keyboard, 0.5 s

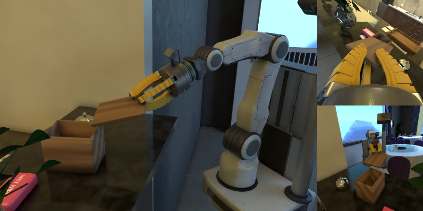R -54 264 668, -80 36 -48, -60 -46 66, 25. Camera 427, 0 38 93, 100 0 0

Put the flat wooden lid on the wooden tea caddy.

> a79 f22 s22 k6 e3 j10 x10
